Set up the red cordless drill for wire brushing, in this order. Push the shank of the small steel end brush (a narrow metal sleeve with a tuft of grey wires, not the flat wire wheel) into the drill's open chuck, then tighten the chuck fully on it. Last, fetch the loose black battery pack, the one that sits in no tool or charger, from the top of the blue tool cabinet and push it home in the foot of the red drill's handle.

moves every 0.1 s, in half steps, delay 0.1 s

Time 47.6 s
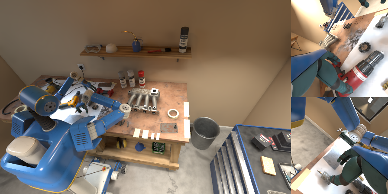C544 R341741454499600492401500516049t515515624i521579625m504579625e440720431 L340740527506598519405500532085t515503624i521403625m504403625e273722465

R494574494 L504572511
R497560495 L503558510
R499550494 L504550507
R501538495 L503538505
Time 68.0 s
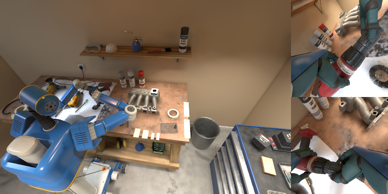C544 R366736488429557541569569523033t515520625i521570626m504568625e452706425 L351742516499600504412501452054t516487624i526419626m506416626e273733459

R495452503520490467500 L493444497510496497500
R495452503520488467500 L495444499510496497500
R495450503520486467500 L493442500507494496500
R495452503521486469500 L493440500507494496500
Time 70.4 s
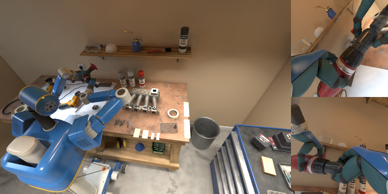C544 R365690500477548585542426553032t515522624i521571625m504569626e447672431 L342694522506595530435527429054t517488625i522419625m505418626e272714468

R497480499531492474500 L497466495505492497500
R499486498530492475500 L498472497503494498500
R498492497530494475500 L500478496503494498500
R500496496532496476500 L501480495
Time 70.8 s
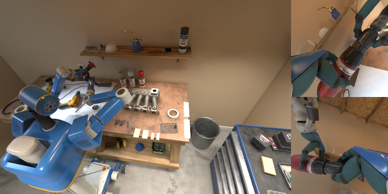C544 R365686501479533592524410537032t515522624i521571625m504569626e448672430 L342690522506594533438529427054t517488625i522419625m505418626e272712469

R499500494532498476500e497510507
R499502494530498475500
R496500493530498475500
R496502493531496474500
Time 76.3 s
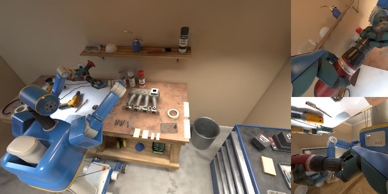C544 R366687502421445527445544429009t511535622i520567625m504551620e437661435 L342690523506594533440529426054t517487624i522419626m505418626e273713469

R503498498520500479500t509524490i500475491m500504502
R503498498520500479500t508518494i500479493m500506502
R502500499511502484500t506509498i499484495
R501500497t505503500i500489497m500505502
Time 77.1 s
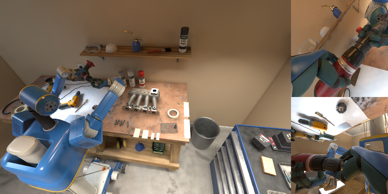C544 R366687503414452519452561437019t514529624i520565625m504561625e436658434 L342690523506594533440530426054t518487624i521418626m505418626e273712469

Rt504510498i500490497m500498499
Rt502505499i500495499m500499499
Rt500499500i501500500m500501500
Rt500497500i500502500m500504501
Rt501495500i500504500m500505501
Rt502490500i500510499m500512500
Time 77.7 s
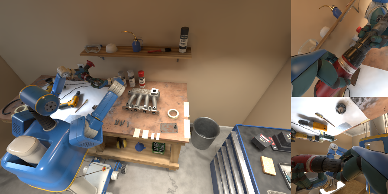C544 R366688503414453520452561437025t512526624i520569626m504563625e436658434 L342689523506594533440530426054t518487624i521419626m505418626e273712469

Rt503480500i501520499m500520500
Ri501520499
Rt501490500i501508500m500511501
Rt500499500i501499500
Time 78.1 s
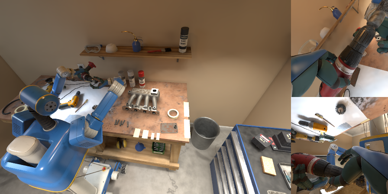C544 R366688503414453520452561437063t515507624i521589625m504583625e436657434 L342689523506594533439530426054t517487624i522419626m506417626e273712469

Ri500496500
hold
Rt500501500
Lt505444475m499522493
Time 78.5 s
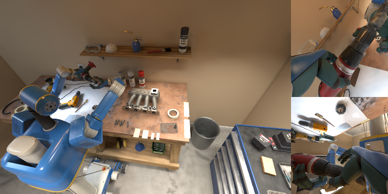C544 R366688503414453520452561437061t515509624i521585625m504584626e436657434 L342689523506594533439530426054t517487624i522419626m506417626e273712469

hold
hold
hold
hold
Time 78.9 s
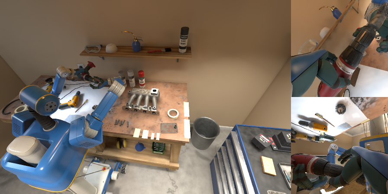C544 R366688503414453520452561437061t515509624i521585625m504584626e436657434 L342689523506594533439530426054t518487624i521419626m504417626e273712469

hold
hold
hold
hold
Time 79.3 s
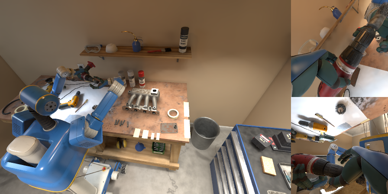C544 R366688503414453520452561437061t515509624i521585625m504584626e436657434 L342689523506594533439530426054t518487624i521419626m504417626e273712469

hold
R499494491
hold
hold
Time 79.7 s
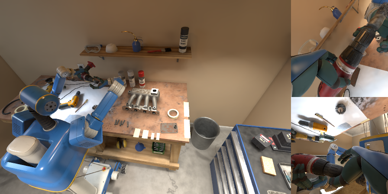C544 R366688503414453520452561437061t515509624i521585625m504584626e436657434 L342689523506594533439530426054t518487624i521419626m504417626e273712469

hold
R500490496495498499500t500506500i500496500m500498499
R498486497487498498500t501524497i500485499m500492498
R498488497476498507500t500507500i500495500m500497499
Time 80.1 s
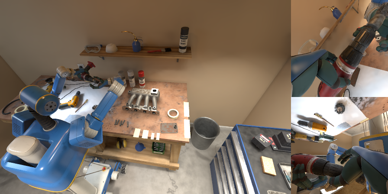C544 R366687503413455521453558434048t515517624i521579625m504581625e436657434 L342689523506594533439530426054t518487624i521419626m504417626e273712469

R496492493470500516500t502523495i500484498m500490499
R497498490467504522500t500491501i500504501m500500501
R497498490469504526500t500488501
R497498490470504525500t500486501i500506501
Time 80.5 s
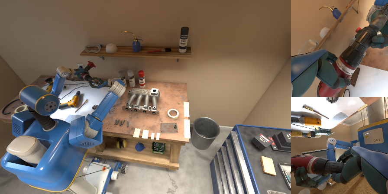C544 R366686503421449534445535424045t515517624i521577625m504578625e437661434 L342689523506594533439530426054t518487624i521419626m504417626e273712469

R497496490472504524500t500495500
R496496489474504522500t500501500i500501500
R497496490478504518500e504512502
R499496491487502510500
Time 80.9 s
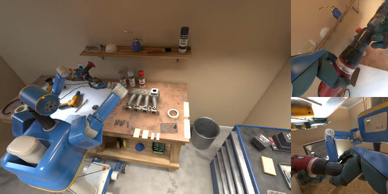C544 R366687503430445546440512421051t515513624i521580626m504579625e440664434 L342689523506594533439530426054t518487624i521419626m504417626e273712469

hold
hold
hold
Rt500512500i500488500m500488500
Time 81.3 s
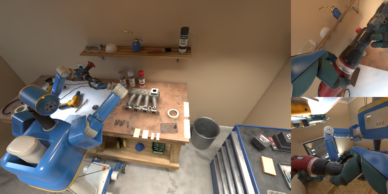C544 R366687503431445547439509421050t515514624i521580626m504579625e440664434 L342689523506594533439530426054t518487624i521419626m504417626e273712469

hold
Rt500511500i500487500m500488500
Rt501508498i500494498m500498499
Rt503530490i499482493m500492496
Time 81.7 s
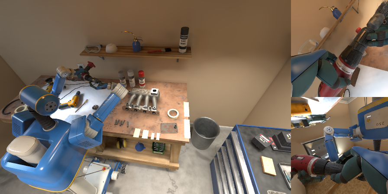C544 R366687503431445547439509421034t515520625i521569626m504569626e440664434 L342689523506594533439530426054t518487624i521419626m504417626e273712469

Rt506548477i499470487m500485493
Rt507551473i499466485m501482492
Rt507552472i498464484m501479492
hold
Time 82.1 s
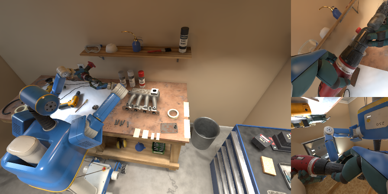C544 R366687503431445547439509421030t515524624i522568625m504570625e440664434 L342689523506594533439530426054t518487624i521419626m504417626e273712469

Rm500479491
R499494494505500497500
R500494496516498488500
R501494497525496480500
R501494497531496477500
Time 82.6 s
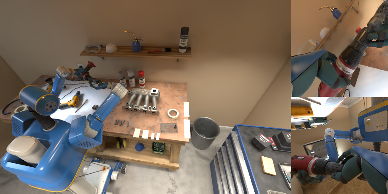C544 R366687503426446541441521422030t517524624i523568625m503570626e439662434 L342689523506594533439530426054t518487624i521419626m504418626e273712469

R501492497531496477500
R501492497531494474500
R498492497533494473500t502549473i497463483
R498494497533494473500
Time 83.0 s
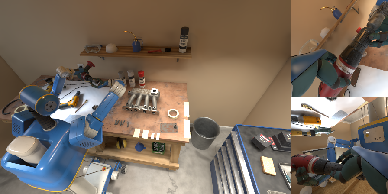C544 R367687504417452529448545427028t521526624i522568625m502570626e437659434 L341689523507594534440531426054t518487624i521419625m504418626e272713469

R498492497534492475500t500548474m503478490
R501490497533494473500t504531481i498477488m501487496
R501492497529496478500t505523487i498478490m501495501
R500492496519498484500t500489507i500505502m500509506
